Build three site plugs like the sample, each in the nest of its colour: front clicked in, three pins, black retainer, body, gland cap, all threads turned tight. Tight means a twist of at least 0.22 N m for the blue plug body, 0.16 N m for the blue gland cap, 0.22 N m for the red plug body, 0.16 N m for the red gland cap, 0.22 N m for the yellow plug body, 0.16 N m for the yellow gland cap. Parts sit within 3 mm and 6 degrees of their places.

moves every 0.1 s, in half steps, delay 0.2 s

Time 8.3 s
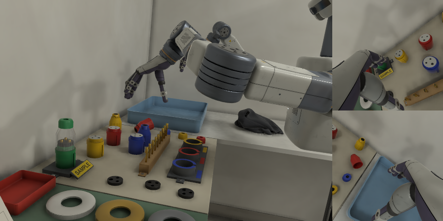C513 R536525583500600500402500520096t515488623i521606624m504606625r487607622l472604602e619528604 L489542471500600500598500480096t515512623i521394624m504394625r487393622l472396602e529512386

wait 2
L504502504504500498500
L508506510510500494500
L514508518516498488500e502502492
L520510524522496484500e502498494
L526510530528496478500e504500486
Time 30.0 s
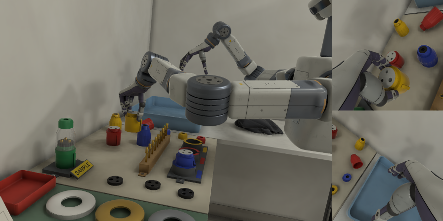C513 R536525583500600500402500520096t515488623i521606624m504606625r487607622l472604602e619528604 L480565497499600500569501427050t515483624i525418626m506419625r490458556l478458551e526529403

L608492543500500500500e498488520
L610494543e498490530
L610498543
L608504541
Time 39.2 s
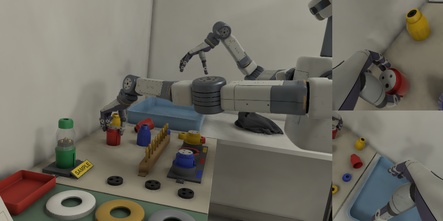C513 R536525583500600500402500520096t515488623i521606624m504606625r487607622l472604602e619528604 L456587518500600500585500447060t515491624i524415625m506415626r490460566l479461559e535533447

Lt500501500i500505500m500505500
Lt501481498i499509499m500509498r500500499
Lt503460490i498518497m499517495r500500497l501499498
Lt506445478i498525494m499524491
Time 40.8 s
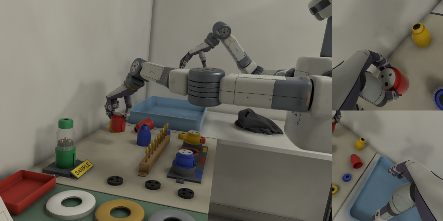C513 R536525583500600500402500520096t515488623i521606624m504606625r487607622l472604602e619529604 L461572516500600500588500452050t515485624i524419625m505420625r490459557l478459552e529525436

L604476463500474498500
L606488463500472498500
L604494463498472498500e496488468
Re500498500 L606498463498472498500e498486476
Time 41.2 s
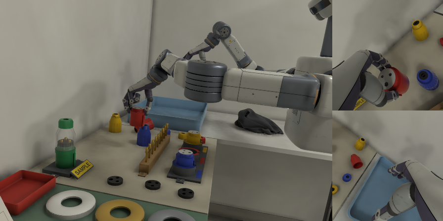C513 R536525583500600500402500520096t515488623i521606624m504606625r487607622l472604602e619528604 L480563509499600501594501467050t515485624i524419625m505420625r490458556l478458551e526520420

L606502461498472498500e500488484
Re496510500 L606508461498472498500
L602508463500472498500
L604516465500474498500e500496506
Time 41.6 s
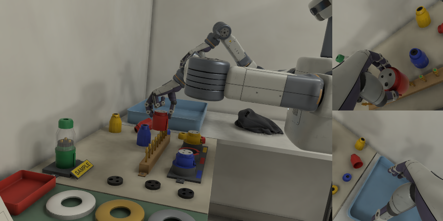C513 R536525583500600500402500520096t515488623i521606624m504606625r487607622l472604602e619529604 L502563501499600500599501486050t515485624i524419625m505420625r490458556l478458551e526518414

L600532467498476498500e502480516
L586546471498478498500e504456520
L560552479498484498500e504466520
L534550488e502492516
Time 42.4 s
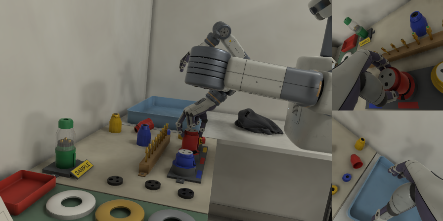C513 R536525583500600500402500520096t515488623i521606624m504606625r487607622l472604602e619528604 L530576491500600500599500512050t515485624i524419625m505420625r490458556l478458551e526513418

hold
L500502498
L500508496500502498500
L500512496
L500514498
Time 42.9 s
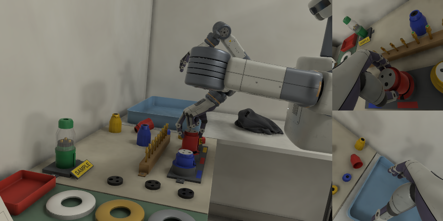C513 R536525583500600500402500520096t515488623i521606624m504606625r487607622l472604602e619528604 L531576491500600500599500512050t515485624i524419625m505420625r490458556l478458551e526513418

L500518500
L500520500
L500514500
hold
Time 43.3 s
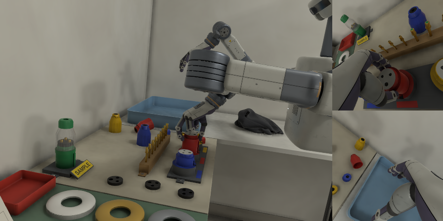C513 R536525583500600500402500520096t515488623i521606624m504606625r487607622l472604602e619528604 L531579490501600500599499511050t515485624i524419625m505420625r490458556l478458551e526515417

hold
hold
L500514500
L500530500
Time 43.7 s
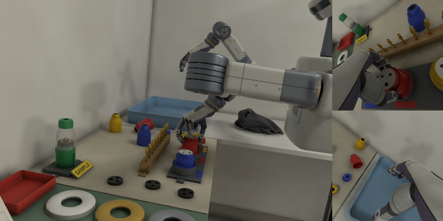C513 R536525583500600500402500520096t515488623i521606624m504606625r487607622l472604602e619528604 L531581490501600500599499511050t515485624i524419625m505420625r490458556l478458551e526516417

L500534500
L500530500
L500530500
L500536498
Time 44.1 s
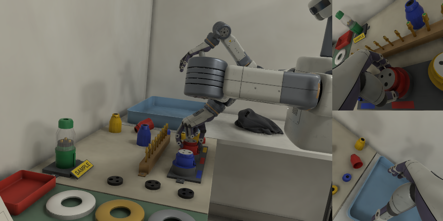C513 R536525583500600500402500520096t515488623i521606624m504606625r487607622l472604602e619528604 L531585491501600500599499511050t514485624i523419625m505420625r490458556l478458551e526519418

L500538498
hold
hold
L500522498
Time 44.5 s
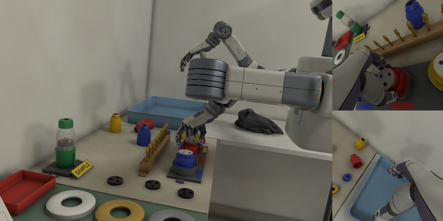C513 R537525582499600500402499520096t515488623i521606624m504606625r487607622l472604602e619528604 L530586491499600501599501512050t513485624i523420625m505421624r490458556l478458551e526520418

L500510498
L500502500e500494500
L502494500e500488500
L502494500
hold
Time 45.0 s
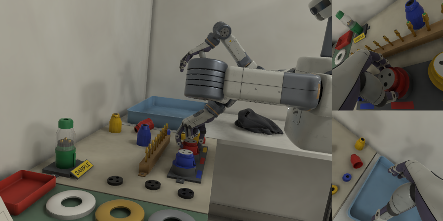C513 R536525583500600500402500520096t515488623i521606624m504606625r487607622l472604602e619529604 L530586491500600500599500511050t514485624i523420625m505421625r490458556l478458551e526519418

hold
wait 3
R500500498498502500500
R500500496496504502500
R500498494494504502500
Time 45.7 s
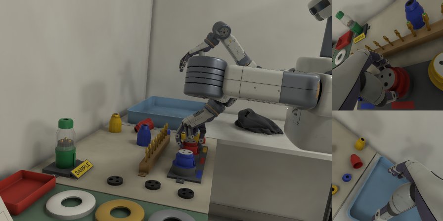C513 R536525583500600500402500520096t515488623i521606624m504606625r487607622l472604602e619529604 L531585491500600500599500511050t514485624i524420625m505420625r490458556l478458551e526519418

R500498490490506504500e510498502
R496498486486510504500e508496502
R496496484484514506500e510494502
R496496482480516506500e510494502
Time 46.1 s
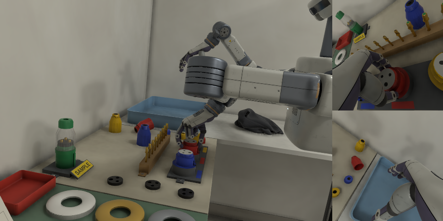C513 R535525581498600495403499523096t515488623i521606624m504606625r487607622l472604602e619528604 L531585491500600500599500511050t514485624i524420625m505420625r490458556l478458551e526519418

R496494480476516506500e512492502
R494494478472518506500e510498502
R494492476470520508500e514496502
R494492474466524506500e514492502
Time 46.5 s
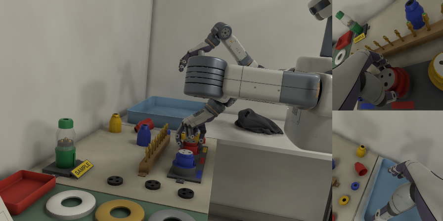C513 R534524577493598482406500533096t515488623i521606624m504606625r487607622l472604602e621527604 L531585491500600500599500511050t514485624i524420625m505420625r490458556l478458551e526518418

R494490472462526506500e516492502
R494488470458528506500e516496502
R494486470456528504500e516494502
R494484470452530502500e516492502
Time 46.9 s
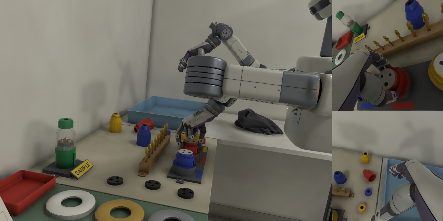C513 R532522571485591461412506548096t515488623i521606624m504606625r487607622l472604602e624526605 L531585491500600500599500511050t514485624i524420625m505420625r490458556l478458551e526518418

R494482468448532502500e520490502
R496482468444534500500e522492502
R494480468438534495500e520492502
R494480466432534493500e522492502
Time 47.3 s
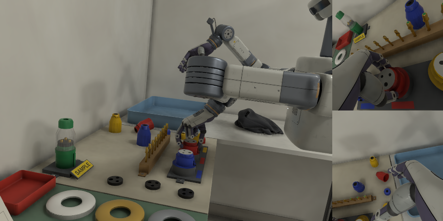C513 R530518564472573438424523560096t515488623i521606624m504606625r487607622l472604602e627525605 L531585491500600500599500511050t514485624i524420625m505420625r490458556l478458551e526519418

R494480462426534491500e522494500
R494478460420532489500e520496500
R492478456410530483500e522496502
R488478450396528479500e522496502
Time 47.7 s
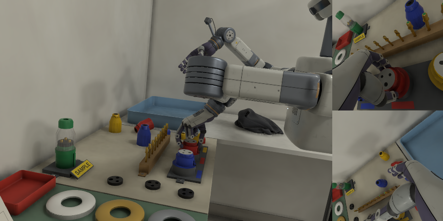C513 R528513556457540419440554559096t515488623i521606624m504606625r487607622l472604602e632523605 L531585491500600500599500511050t514485624i524420625m505420625r490458556l478458551e526518418

R484476450388526477500e520498502
R480478460384522475500e516500502
R474480478386520475500e512502502
R468486500390522477500e508504502
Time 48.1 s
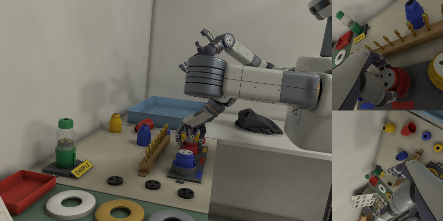C513 R526507547444496417456587525096t515488623i521606624m504606625r487607622l472604602e635522605 L531585491500600500599500511050t514485624i524420625m505420625r490458556l478458551e526518418

R464492518394526475500e502506500
R460496538394530475500e500506502
R456500554394534473500e494504502
R455504564394536471500
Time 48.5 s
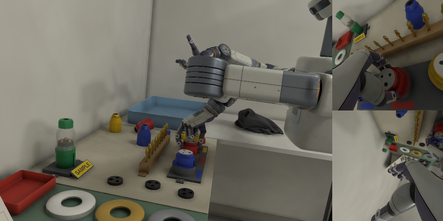C513 R518502546426449457472582450096t515488623i521606624m504606625r487607622l472604602e637523605 L531585491500600500599500511050t514485624i524420625m505420625r490458556l478458551e526518418

R459506562400534471500
R466508556404532471500e476504498
R470508548410528471500
R474512536418524471500
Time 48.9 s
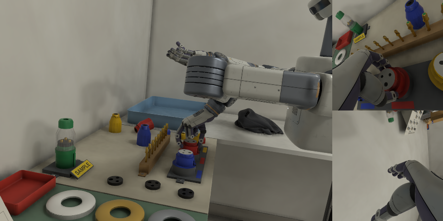C513 R510502559413452509468542415096t515488623i521606624m504606625r487607622l472604602e634523605 L531585491500600500599500511050t514485624i524420625m505420625r490458556l478458551e526518418

R478510524422522471500
R484516510428518469500
R488522500432514469500
R494526492436514467500
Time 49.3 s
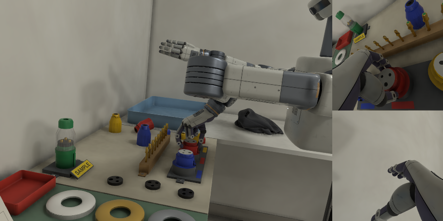C513 R503506569412488546455493411096t515488623i521606624m504606625r487607622l472604602e628524605 L531585491500600500599500511050t514485624i524420625m505420625r490458556l478458551e526518418

R500532488440514463500
R508538486446512462500
R514542490450512460500
R520544496452514460500
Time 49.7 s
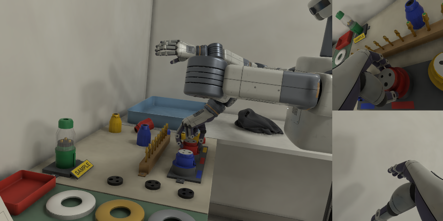C513 R501514569422537550439465429096t515488623i521606624m504606625r487607622l472604602e622523605 L531585491500600500599500511050t514485624i524420625m505420625r490458556l478458551e526518418

R526546502456516458500
R532546508460516458500
R538544514462518460500
R540542520464520462500
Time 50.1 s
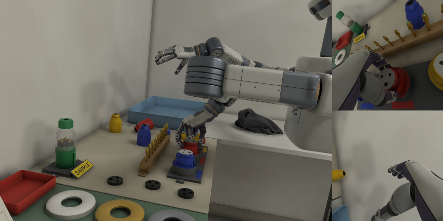C513 R506525567442572538422464449096t515488623i521606624m504606625r487607622l472604602e619522604 L531585491500600500599500511050t514485624i524420625m505420625r490458556l478458551e526518418

R542540522468518464500
R542536522470518466500
R542530520474516470500e518492502 Le500498496
R540524518476514472500
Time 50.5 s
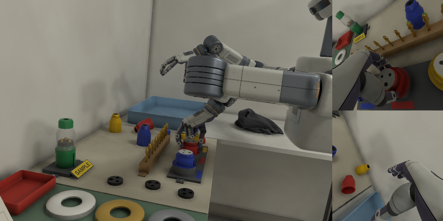C513 R515534570469592523408477467096t515488623i521606624m504606625r487607622l472604602e621521604 L531585491500600500599500511050t514485624i524420625m505420625r490458556l478458551e526518418

R536518516480512476500
R530516514482512480500
R524512510486510484500
R520508506490506488500
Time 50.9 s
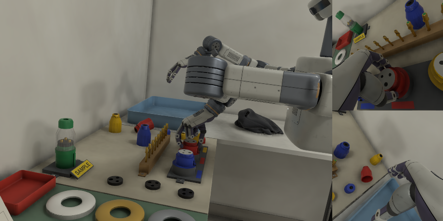C513 R523540574490599508402492480096t515488623i521606624m504606625r487607622l472604602e624520605 L531585491500600500599500511050t514485624i524420625m505420625r490458556l478458551e526518418

R514504504494504492500
R508502502496502496500
Lt506447477i498529493m500527490r499499500
hold
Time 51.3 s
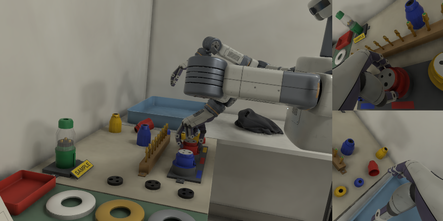C513 R528542575499600501401499485096t515488623i521606624m504606625r487607622l472604602e625520605 L531585491500600500599500511050t514485624i524420625m505420625r490458556l478458551e526518418

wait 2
Ri499500500m500490500r500497501
Ri497500500m500466493r500476499l501488505
Ri495500500m501445471r501442481l504457504
Ri495500500m502450457r502439455l507437481
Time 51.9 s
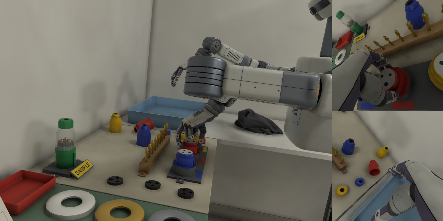C513 R528542575500600500401500485096t515488623i521606624m504604625r487606622l472604602e626520605 L531585491500600500599500511050t514485624i524420625m505421625r490457556l478458551e526518418

Rm502472461r503461449l506449456
Rm501491479r502488463l503476457
Rm501498492l500498474
Rm500500494r500500495l500501494
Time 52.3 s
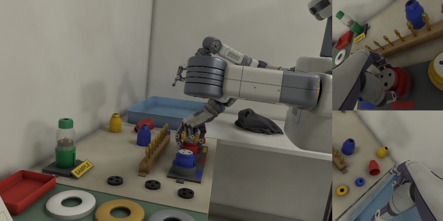C513 R528542575500600500401500485072t515488623i516605624m506545585r489541582l478541587e626520605 L531585491500600500599500511050t514485624i524420625m505420625r490457556l478458551e526519418

Rl501500498
Rt500511501i500484500m500500497l501500498 Lt502470493i498515498m501514496
R502498500t500512501i500483498 Lt500499500i500501500m500501500
R502496500t500513500i500485495 Lt500502500i500498500m500498500
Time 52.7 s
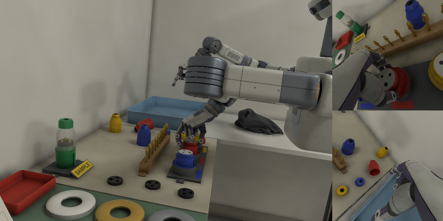C513 R528542575500600500401500485072t515488623i515605624m506544575r490540567l479538562e626520605 L531585491500600500599500511050t514485624i524420625m505420625r489457556l478458551e526519418

Rt500510496i501486483 Lt500504499i500496500m499496500
Rt500511490i501488485 L502496500t501512499i500490500m500490500r500501502l500501501
Rt501513484i501490490 Lt501515499i500485500m501485500r500500504l501502505
R496498494t501511486i501490498 Lt501509500i500491500m501490500r500501503l500501503
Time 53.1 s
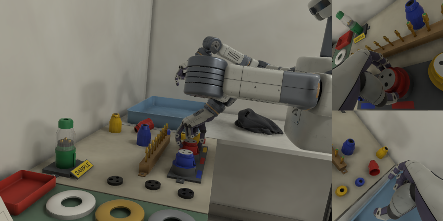C513 R528542575500600500401500485046t515503623i515584618m506544574r490540567l479539560e626520605 L531585491501600500599499511056t514488624i524417625m505417625r490457556l478458551e526518418

R490496480500502500500t501511491i501489500 L498500498t501501501i499500500m501500500r500502506l501502505
R482502458500504500500t501510497i501495500 L498488498t500497501i500505500r500502505l501501504
R475518436500506502500t501511499i501496500 L500470498i500504500l501501504
R469536420500508502500t500505498i501494497m500500499r500501498l500500499 L500454490t500495500i500504500m500505500r500500503l500500503
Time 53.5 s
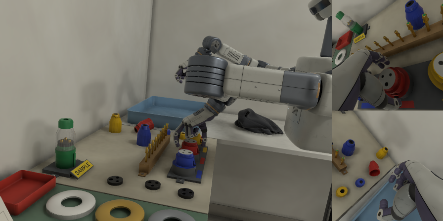C513 R528541573500600500401500486024t517518607i517569608m506544574r490540567l479539560e624520605 L531585491501600500599499511079t515500624i524406625m506406625r490459560l478460555e526518418

R465548410500508502500t500499500i500498500m500500501r500500499e440506491 L498450476500504500500i500505500m500505500l500500502
R463554408498508502500t500499500m500500501 L492450452500508500500t500496500i500505500m500505500
R465556410498508504500t500502501m500500501r500500501 L489450428500512500500t500496500i500504500m500504500
R465558410500508504500t500504500 L489450408500514500500t501487500i499506500m500506499r500500499l501500499e513464384
